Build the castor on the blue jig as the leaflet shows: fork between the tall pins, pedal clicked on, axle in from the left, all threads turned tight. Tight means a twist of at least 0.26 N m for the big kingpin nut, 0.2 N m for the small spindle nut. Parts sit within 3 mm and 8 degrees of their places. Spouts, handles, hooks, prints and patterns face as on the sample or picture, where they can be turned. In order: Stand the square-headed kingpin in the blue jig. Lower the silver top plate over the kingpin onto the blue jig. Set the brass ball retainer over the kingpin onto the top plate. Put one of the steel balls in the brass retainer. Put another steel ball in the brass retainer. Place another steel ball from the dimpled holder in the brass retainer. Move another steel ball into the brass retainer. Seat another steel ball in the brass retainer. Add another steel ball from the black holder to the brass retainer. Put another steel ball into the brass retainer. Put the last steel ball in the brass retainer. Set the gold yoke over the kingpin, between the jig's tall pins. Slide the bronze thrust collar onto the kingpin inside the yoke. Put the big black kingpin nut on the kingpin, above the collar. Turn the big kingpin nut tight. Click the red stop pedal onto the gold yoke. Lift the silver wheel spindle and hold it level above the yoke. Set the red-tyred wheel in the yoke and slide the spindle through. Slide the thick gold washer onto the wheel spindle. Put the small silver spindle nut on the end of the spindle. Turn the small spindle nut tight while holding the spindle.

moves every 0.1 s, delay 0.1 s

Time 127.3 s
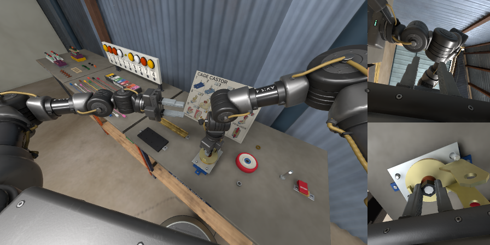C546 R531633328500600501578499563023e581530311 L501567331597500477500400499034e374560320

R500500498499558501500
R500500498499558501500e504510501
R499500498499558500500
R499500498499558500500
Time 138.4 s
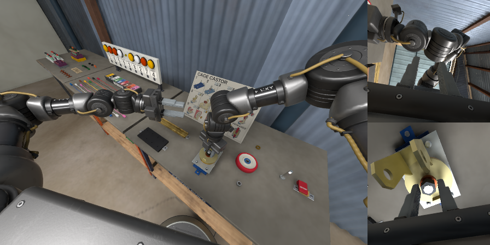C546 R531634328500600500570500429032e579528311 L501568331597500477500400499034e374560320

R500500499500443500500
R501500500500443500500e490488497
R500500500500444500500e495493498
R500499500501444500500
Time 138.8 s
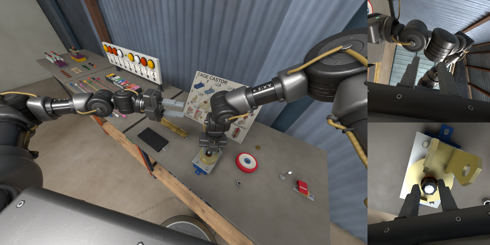C546 R531634328500600500600500502032e575523310 L501568331597500477500400499034e374560320

R500500499500443500500e501500500
R500500500500443500500e502502501
R500500500500443500500
R500500500500443500500e501501500
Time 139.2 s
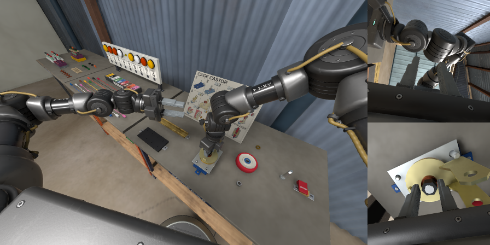C546 R531634328500600500568500573032e575523310 L501568331597500477500400499034e374560320

R500500500500444500500
R500500500500443500500e502501500
R501499500501443500500e501500500
R500500499500444500500e501502501
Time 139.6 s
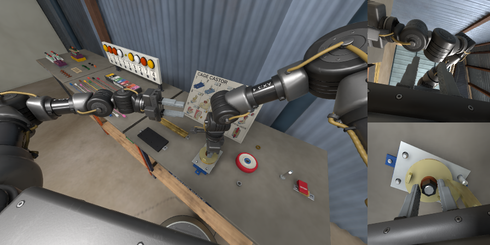C546 R532634328500600500494500600032e575522310 L501567331597500477500400499034e374560320

R500500500500456500500e502504501
R500500500500476500500
hold
hold
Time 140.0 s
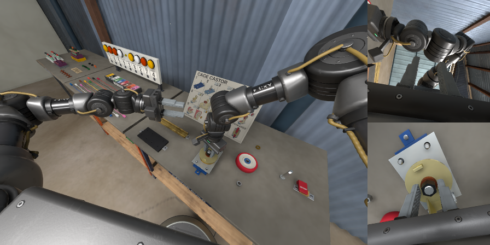C546 R531634328500600500439500579032e576523310 L501568331597500477500400499034e374560320

R500500500500500500481
hold
hold
hold
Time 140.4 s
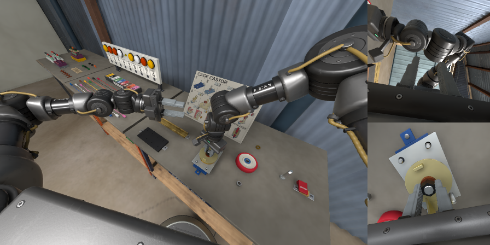C546 R531634328500600500438500579023e576523310 L501567331597500477500400499034e374560320

hold
hold
R500500500500522500500
R500500500500544500500
R500500499500554500500
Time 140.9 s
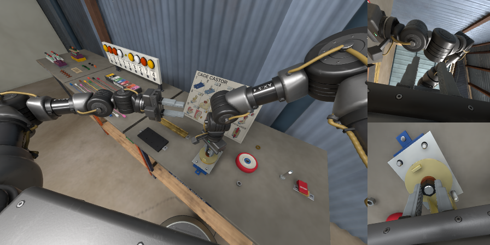C546 R532634328500600500455500589023e576524310 L501568331597500477500400499034e374560320

R500500499500554501500
R500500499500555501500
R500500499500555500500
R500500499499555500500
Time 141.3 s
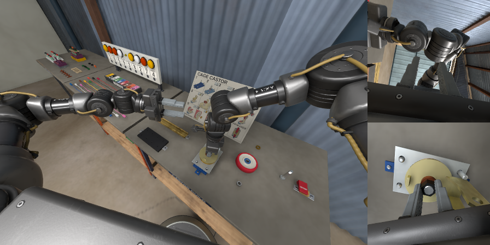C546 R532634328500600501530499595023e580529311 L501568331597500477500400499034e374560320

R500500499499554501500e505509501
R499500499500554501500
R499500499500555500500
R499500499500555501500
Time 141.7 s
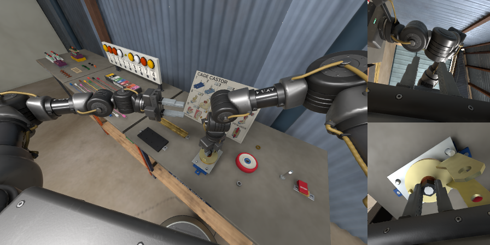C546 R532634328500600501588499548023e582533311 L501567331597500477500400499034e374560320

R499500499499555501500
R499500499499555501500
R499500499499554501500e503510501
R499500498500555501500
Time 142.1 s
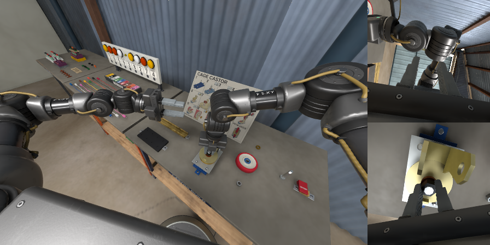C546 R532634328500600500596500472023e584538312 L501567331597500477500400499034e374560320

R499500498500555501500e499500500
R499500499500554501500
R499500499499552501500e500502500
R499500499499546501500
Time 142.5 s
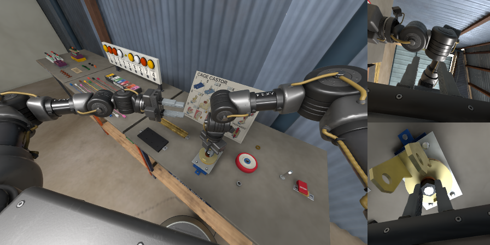C546 R532634328500600501550500413023e585540312 L501568331597500477500400499034e374560320

R499500499500538501500e498497500
R498500499500533501500
R498500499500532501500e498500500
R499500499500532501500
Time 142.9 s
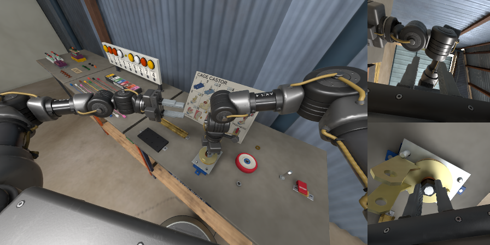C546 R532635328500600500498500400023e584540312 L501568331597500477500400499034e374560320

R499500499500531501500e500504500
R499500499500531501500e498495499
R499500499500532500500
R499500499500532500500
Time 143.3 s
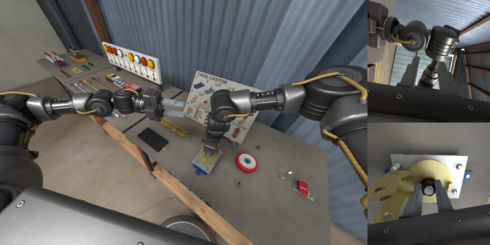C546 R532634328500600500454500411023e585539312 L501567331597500477500400499034e374560320

R499500500500532501500
R499500500500533500500e501505501
R499500500500532500500
R499500500500527500500e499497500
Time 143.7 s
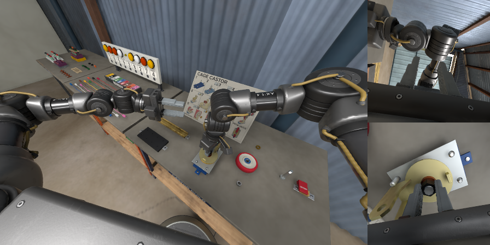C546 R532634328500600500420500439023e585541312 L501567331597500477500400499034e374560320

R500500500500500500500e500500500
hold
L500499500
hold
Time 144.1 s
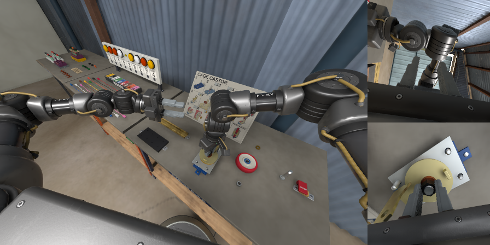C546 R532634328500600500417500445023e585542312 L501568331597500477500400499034e374560320

hold
R499500500500500500500
R499500500500506500500e497496500
R499500500500512500500e498490499
R500500500500510500500
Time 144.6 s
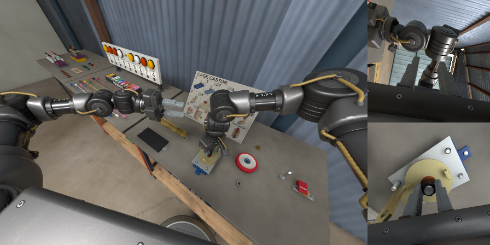C546 R532634328500600500414500449023e585541312 L501568331597500477500400499034e374560320

hold
hold
hold
R500500500500503500511
hold
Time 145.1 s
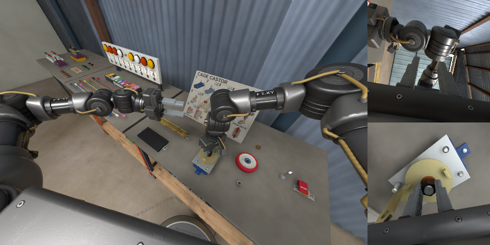C546 R532634328500600500412500452023e584538312 L501567331597500477500400499034e374560320

hold
hold
hold
hold
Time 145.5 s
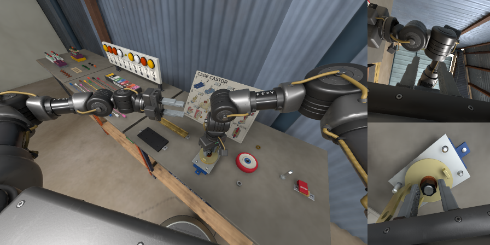C546 R532634328500600500411500454034e584539312 L501567331597500477500400499034e374560320

R500495500
R500487500
R500473500
R500459499
R508453496500495500512
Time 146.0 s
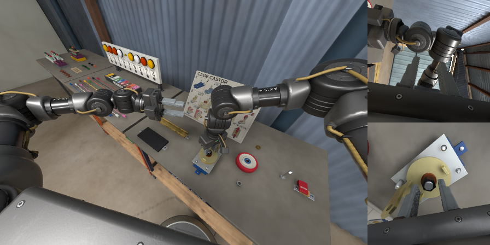C546 R532628328500600500411500455034e585535311 L501567331597500477500400499034e374560320

R524460492500486500500e522459483
R540475487500477500500e533462478
R550492484499470500500e541478478
R555504482499467500500e547494478
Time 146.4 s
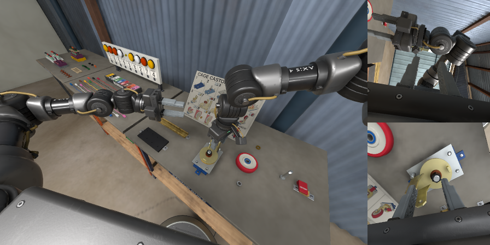C546 R540613326500600501420501440046e593520305 L501568331597500477500400499034e375560320

R556508483499467500500e549500477
R555508483500466500500e548502474
R555508482500466500500e548508472
R555508482500466499500e547512470
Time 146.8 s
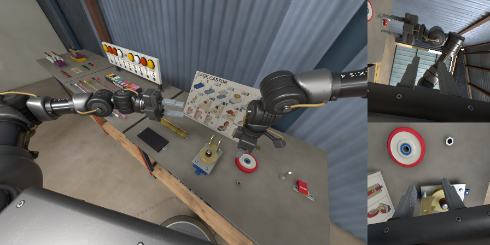C546 R563615318500600500457500410046e613519295 L501568331597500477500400499034e374560319

R557508482500466499500e545510466
R556508482500466500500e542508462
R555508482499467500500
R555508482500466499500
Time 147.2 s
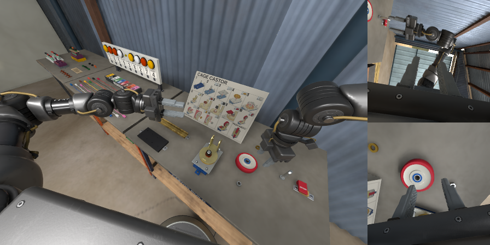C546 R585619311500600500503500400046e632523281 L501568331597500477500400499034e374560320

R555507483500466499500
R555507482500466500500
R555508482500466500500e525508456
R554510483500467499500e521510460
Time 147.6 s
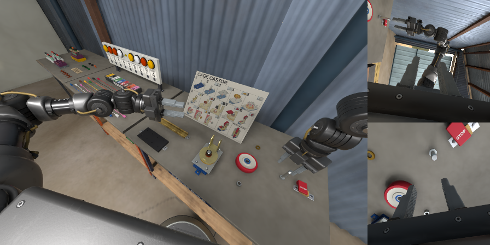C546 R608622304500600500549500413046e646528263 L501568331597500477500400499034e374560320

R552513484500468499500e518513463
R542522487500473499500e514519473
R528533491500482500500e509526487
R514536496500491500500e505528498
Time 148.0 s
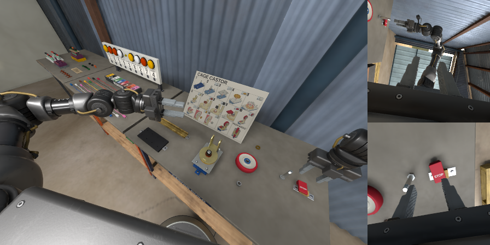C546 R629628297500600500581500441046e654534248 L501568331597500477500400499034e374560320

R505530499e503523501
R500518500
hold
R499501500
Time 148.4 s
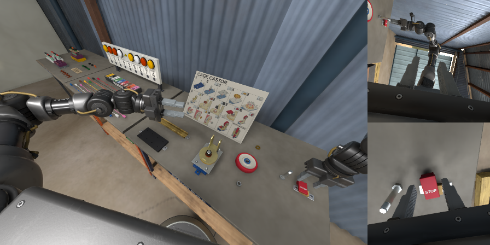C546 R632640296500600499585500448046e655543247 L501568331597500477500400499034e374560319

hold
hold
hold
hold
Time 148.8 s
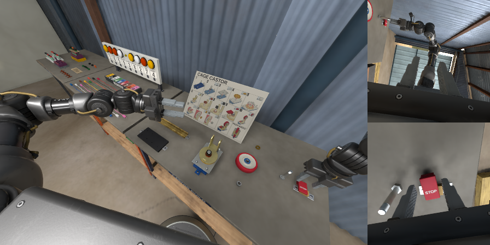C546 R632641296500600500585500448046e656543248 L501568331597500477500400499034e374560320

R500506501500499500500
R501513501e501513501
R501517501
R501516500
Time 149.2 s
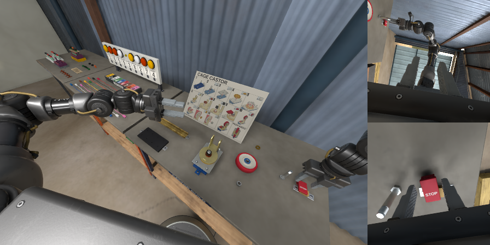C546 R633643296500600500586500449046e656545248 L501568331597500477500400499034e374560320

R500509500
hold
hold
hold
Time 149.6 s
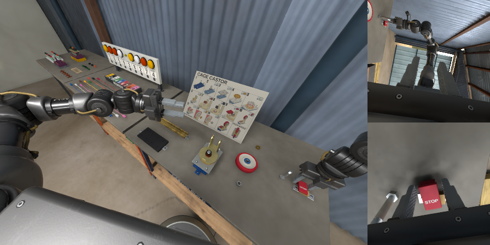C546 R633647296500600500586500449046e656548249 L501568331597500477500400499034e374560320

hold
R500500500500500499476
hold
R500500500500500500500
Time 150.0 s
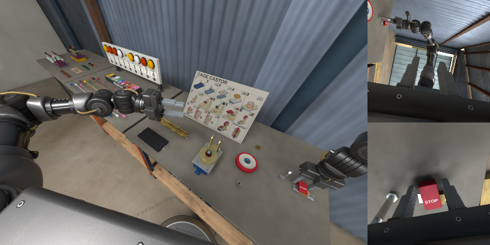C546 R633647296501600500586499449046e655548249 L501568331597500477500400499034e374560320

hold
hold
hold
R500496499
R500489500
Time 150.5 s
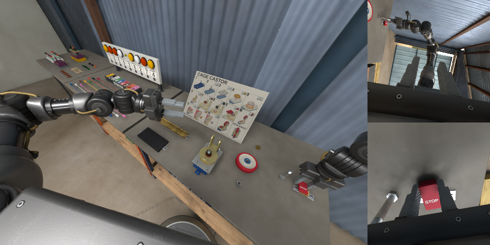C546 R633647297500600500586500449031e656548249 L501568331597500477500400499034e374560320

R499476500
R499461500
R493454501
R483456503
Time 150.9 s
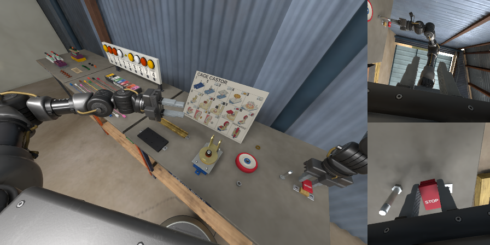C546 R632638296500600500586500449031e656544246 L501568331597500477500400499034e374560320

R469467507e491479518
R456483510499501500500e487482530
R448495512
R446500512500502500500
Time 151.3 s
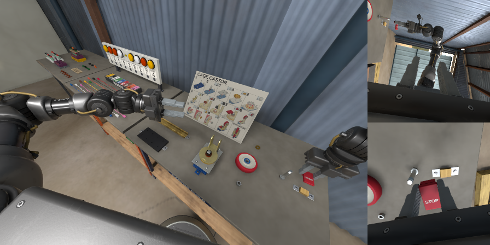C546 R621624299501600500585499448031e653536252 L501568331597500477500400499034e374560320

R446501512
R446502512
R446502511500501501500e469495545
R445501511500502501500e466494544
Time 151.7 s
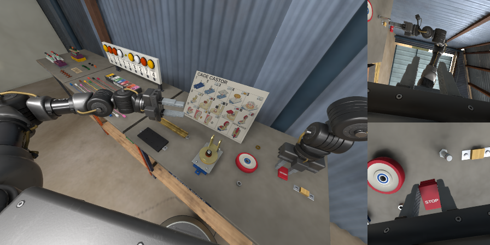C546 R599624304501600500585499447031e644534270 L501567331597500477500400499034e374560320

R446501512e461495543
R446502512
R446502512500501500500
R446501512500502500500
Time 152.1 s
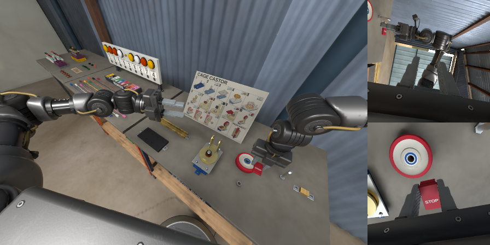C546 R577625309501600500584499445031e628532288 L501568331597500477500400499034e374560320

R446501511
R446501511500501501500
R447501511500501501500
R446501512501502500500e449497522
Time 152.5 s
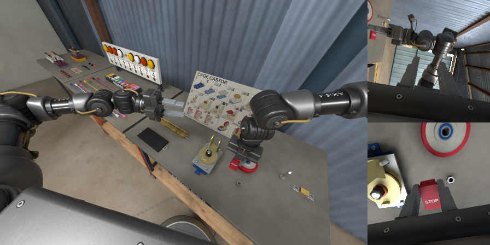C546 R555626313501600499582499443031e609533302 L501568331597500477500400499034e374560320

R447503512e444490518
R450506511500501500500e447493514
R460509509e459502510
R475512505
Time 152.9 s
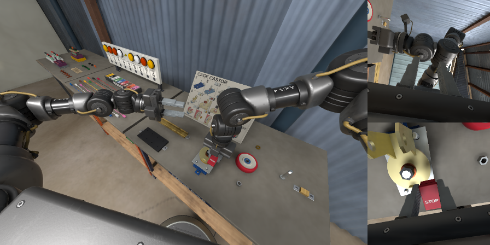C546 R533627318501600500581499442031e586531310 L501567331597500477500400499034e374560320

R489511502
R497506501501501501500
hold
hold
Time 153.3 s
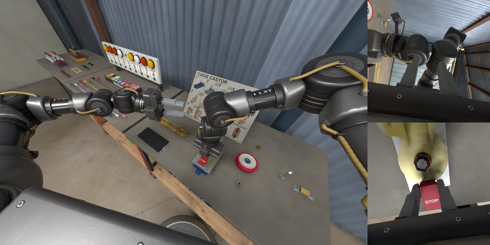C546 R526631320500600500581499441031e579534312 L501567331597500477500400499034e374560320

hold
R500501501500502500500
R499502501500504500500
R499503501500505500500
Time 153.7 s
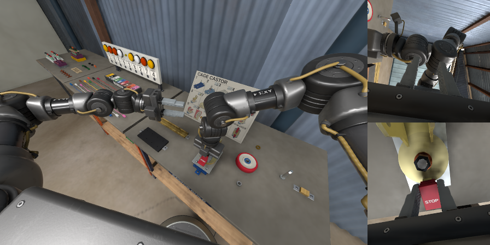C546 R526631320500600500580500440031e580534312 L501567331597500477500400499034e374560320

R499504501
R500504500
R500503500
hold
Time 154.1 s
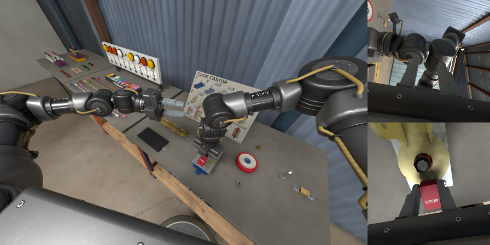C546 R525633320500600500577500436031e579536313 L501567331597500477500400499034e374560320

hold
hold
R500502500
R500504499
R501505499500499500500
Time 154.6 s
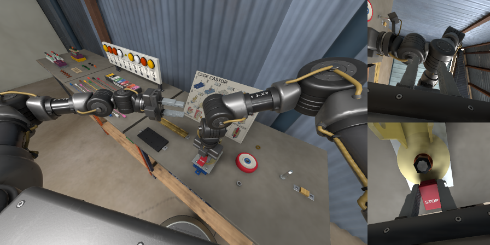C546 R525633321500600500577500437031e579536313 L501567331597500477500400499034e374560320

R501506499
R501506499500499500500
R501506499500499500500
hold
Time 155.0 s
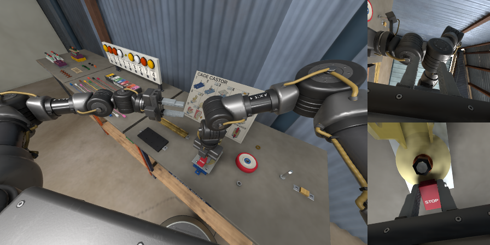C546 R525635321500600501578500437031e579537313 L501567331597500477500400499034e374560320

hold
R501509499
R501511499
hold
hold
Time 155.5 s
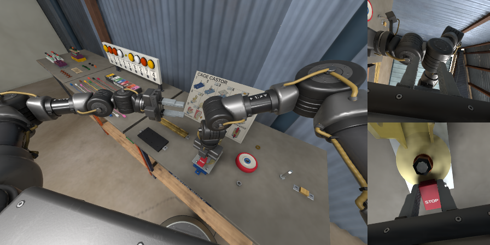C546 R525635321500600501578501438031e579538314 L501567331597500477500400499034e374560320

hold
R501513499
R501515499
hold
hold
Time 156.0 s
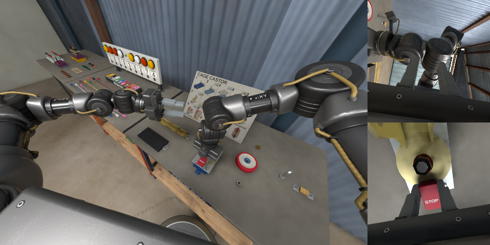C546 R525635321500600502578501438031e579538314 L501567331597500477500400499034e374560321

hold
R501517499
R501518499
hold
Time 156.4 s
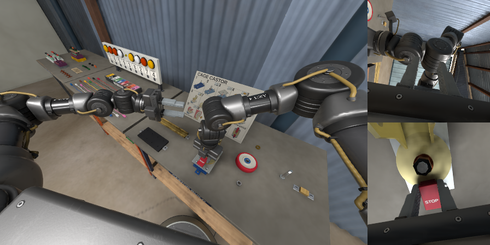C546 R526635321500600501578500438031e579538314 L501567331597500477500400499034e374560320

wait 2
R501513498
R501509498
R501504498
R501500498
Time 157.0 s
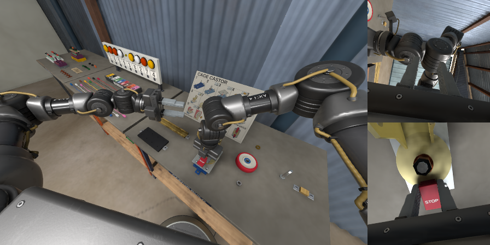C546 R525635321500600501578500438031e579538313 L501567331597500477500400499034e374560320

R501499498
hold
R500499499499500500500
hold
hold
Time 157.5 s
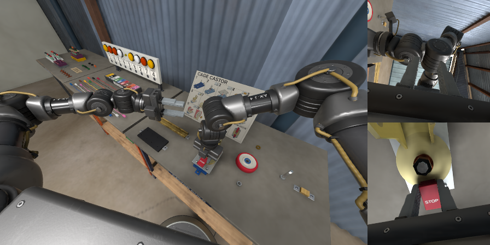C546 R525635320500600501579500438031e579538313 L501567331597500477500400499034e374560320

R500499499499500500511
hold
hold
hold
hold
